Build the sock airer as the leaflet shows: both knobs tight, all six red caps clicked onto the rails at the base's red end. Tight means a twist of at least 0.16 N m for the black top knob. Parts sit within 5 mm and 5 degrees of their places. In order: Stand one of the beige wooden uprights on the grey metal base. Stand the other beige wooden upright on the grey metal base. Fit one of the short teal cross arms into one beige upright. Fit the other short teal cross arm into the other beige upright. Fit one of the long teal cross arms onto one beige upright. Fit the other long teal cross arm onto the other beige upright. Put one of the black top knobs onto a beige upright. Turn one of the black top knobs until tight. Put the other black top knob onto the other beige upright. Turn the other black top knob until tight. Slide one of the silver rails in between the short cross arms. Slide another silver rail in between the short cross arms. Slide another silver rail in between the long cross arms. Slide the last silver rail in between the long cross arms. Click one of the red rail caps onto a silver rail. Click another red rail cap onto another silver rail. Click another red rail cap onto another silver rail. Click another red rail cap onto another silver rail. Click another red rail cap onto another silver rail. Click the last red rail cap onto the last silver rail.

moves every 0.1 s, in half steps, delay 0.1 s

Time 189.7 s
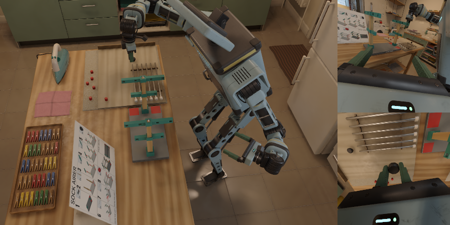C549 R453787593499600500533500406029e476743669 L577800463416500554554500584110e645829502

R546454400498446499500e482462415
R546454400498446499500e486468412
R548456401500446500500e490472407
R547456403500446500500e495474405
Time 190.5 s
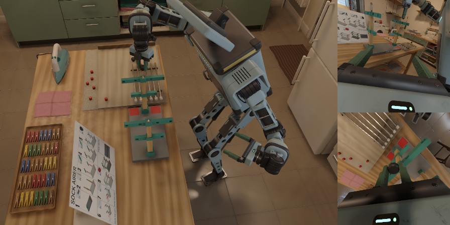C549 R472768552500600500590500456029e472730630 L577800463416500554554500584110e645829502

R510492478498488499500
hold
R500500500
hold
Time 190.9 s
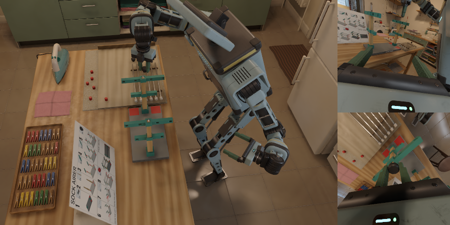C549 R474767548501600500593499463029e473729624 L577800463416500554554500584110e645828502

B500501499
B501505491
B503512476
B506520459
B508526448
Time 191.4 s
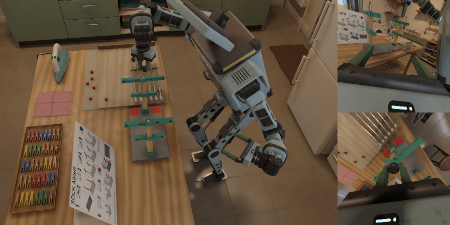C549 R474767550500600499592499460029e475729625 L574800462417500556556500583110e643828498

B508529443
B508528444
B507524452
B505517465
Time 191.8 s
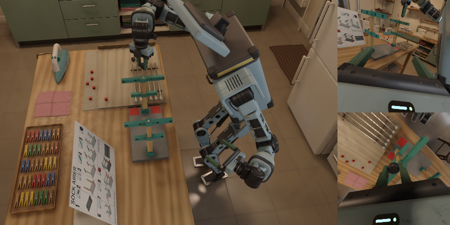C549 R471767556500600499584499446029e485729631 L556800453428500569569500572110e630828478

B502509483
hold
hold
hold
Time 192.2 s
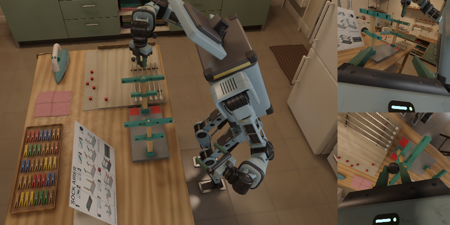C549 R470767558500600500580499440029e489729632 L548800450432500574574500568110e623828470

hold
hold
hold
hold
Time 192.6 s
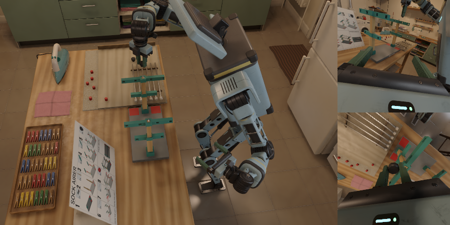C549 R470767559500600499580499440029e489729632 L548800451432500573573500568110e624828471

hold
hold
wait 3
R503502479
R504504458
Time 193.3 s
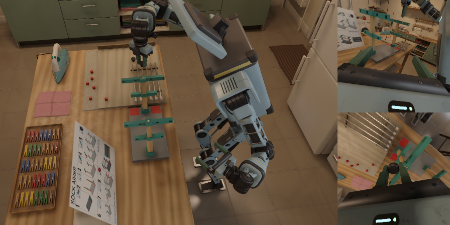C549 R470767558500600499580499440029e489729632 L548800451432500573573500568110e623828471

R505508445502500501500
R506510443
R503518460
R500524480500500500500
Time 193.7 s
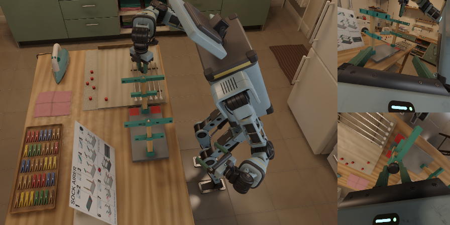C549 R472769547500600500580500440029e488729622 L548800451432500573573500568110e623828471

R500518496
hold
hold
R500500500
hold
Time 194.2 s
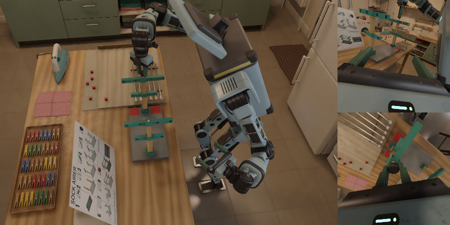C549 R472772546500600500580500440029e487730620 L548800451432500573573500568110e623828471

R500504500
R500508500
R500510500
R500508500
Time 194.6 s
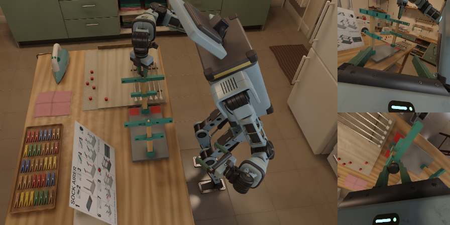C549 R472773546500600500580500440029e487731620 L548800451432500573573500568110e623828471

R500508500
R500508500
R500508500
R500510500
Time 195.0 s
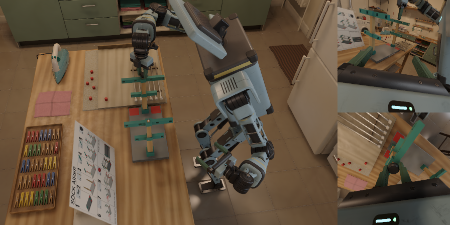C549 R472774546500600500580500440029e487732621 L548800451432500573573500568110e623828471

R500500500
hold
hold
hold
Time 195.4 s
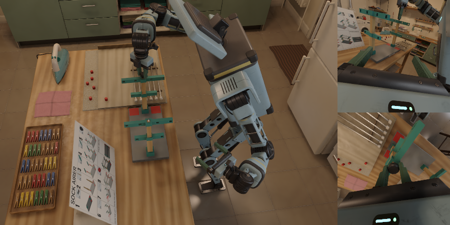C549 R472774546500600500580500440029e487732621 L548800451432500573573500568110e623828471

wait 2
R499500502500546500500
R499500502500592500500
R500500500500610500500e508480502
R500500500500612500500
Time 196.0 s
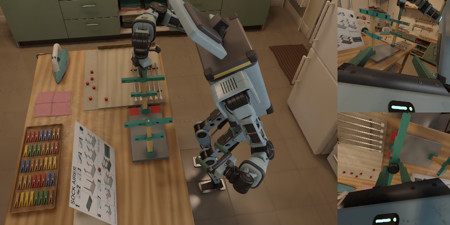C549 R472774546500600500548500412029e487731621 L548800451432500573573500568110e623828471

R500500500501614498500
R500500500501612498500e512474499
R500500500500612500500
R500500500500612500500
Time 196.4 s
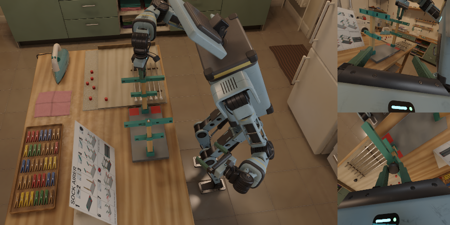C549 R472774546501600500467501406029e489726621 L548800451432500573573500568110e623828471

R500500500500614500500
R501500498500612500500e515472496
R501500498500612500500
R500500500498612499500
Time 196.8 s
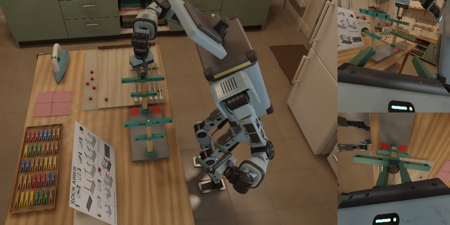C549 R472774546500600501408500461029e492720620 L548800451432500573573500568110e623828471

R500500500498612499500e517472497
R500500500498612499500
R501500498500610500500
R501500498500610500500
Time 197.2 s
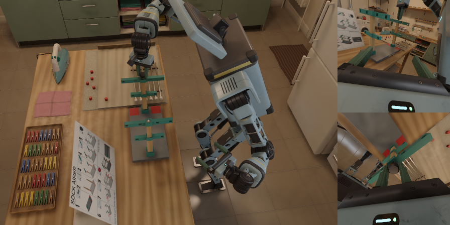C549 R472774546500600500409500542029e495715620 L548800451432500573573500568110e623828471

R500500500498612499500e523468489
R500500500498612499500
R501500498498612499500
R499500497498614499500
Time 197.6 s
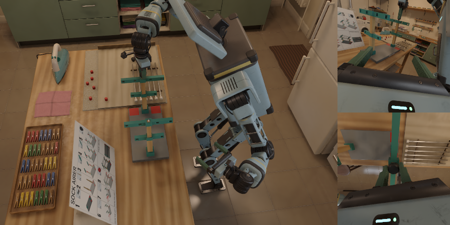C549 R472774546500600500470500595029e500708617 L548800451432500573573500568110e623828471

R498500499498612499500e529470480
R500500500498610499500
R501500498498608499500
R500500500498604499500e517484486
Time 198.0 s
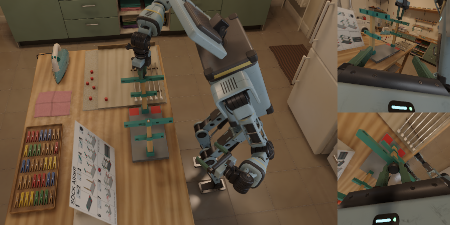C549 R472775546500600500550500586029e506702613 L548800451432500573573500568110e623828471

R498500499500602500500e504496495
R500500500500602500500e504498495
R500500500500576500500
R500500500500534500500
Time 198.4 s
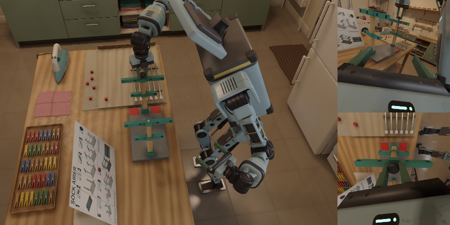C549 R472775546500600500595500530029e509700611 L548800451432500573573500568110e623828471

hold
hold
R500500500500500500514
R500500500500500500511
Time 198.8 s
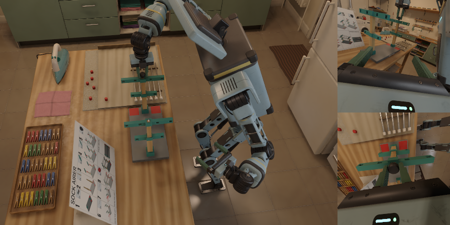C549 R472775546500600500597500522029e510699610 L548800451432500573573500568110e624829471

hold
hold
R500500500500490500500e490508508
R502500501500452500500e457536531
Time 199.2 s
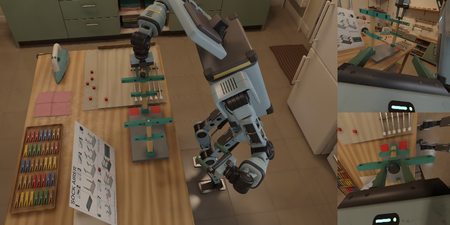C549 R472775546500600501597500523040e510699610 L548800451432500573573500568110e624829471

R500502500501412498500e430568547
R497502501500396500500e432574541
R497500501500392500500
R500500500500390500500
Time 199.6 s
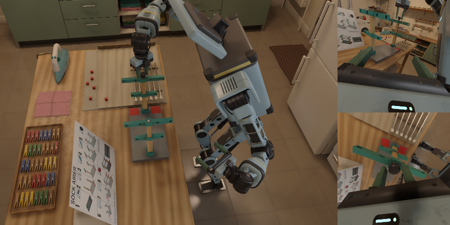C549 R472775546500600500565499576040e498711618 L548800451432500573573500568110e623828471

R501500498500392500500
R500500500500392500500
R500500500500392500500
R500502500500390500500
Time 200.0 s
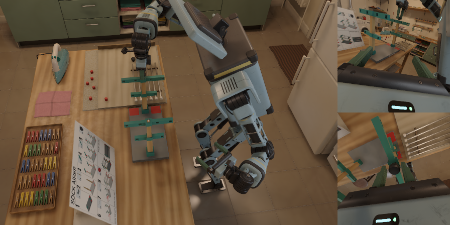C549 R472774546500600501489499599040e493718620 L548800451432500573573500568110e623828471

R500502500500392500500e489520504
R500500500500392500500
R500500500500396500500e495512502
R500500500500396500500
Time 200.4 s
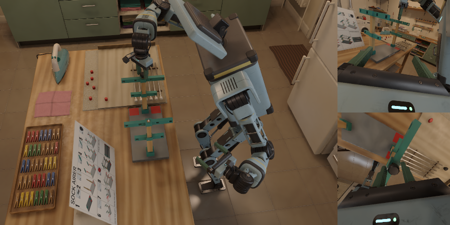C549 R472774546500600501421500561040e490723621 L548800451432500573573500568110e623828471

R500500500500392500500
R500500500500390500500e490520502
R500500500500390500500
R500500500500390500500
